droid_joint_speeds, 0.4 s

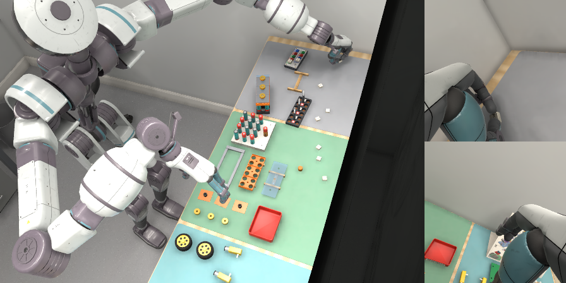R joints 101 48 -66 126 -120 97 -110, 629 -121 408, 0 0 -100, 100 0 0, 119, tips 21 -14 152, 30 130 154, 6 130 155. L joints 96 71 -109 61 60 -46 80, 665 869 44, 0 0 -100, -40 -92 0, 2, tips 24 -42 134, 27 -73 136, 9 -55 79. Torso joints 514. Base. Camera 1128 -562 1558, -40 42 -82, 83 54 -14

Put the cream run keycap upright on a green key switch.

[0.00, 0.00, 0.00, -0.01, 0.00, 0.00, 0.00, 0.00, 0.000, 0.000, 0.000, 0.000, 0.000, 0.000, 0.000, 0.000, 0.000, 0.15, 0.36, -0.06, 0.57, -0.23, -0.57, 0.76, 1.00, 0.000, 0.000, 0.000, 0.000, 0.000, 0.000, 0.000, 0.000, 0.000, 0.000, 0.000, 0.000, 0.000]
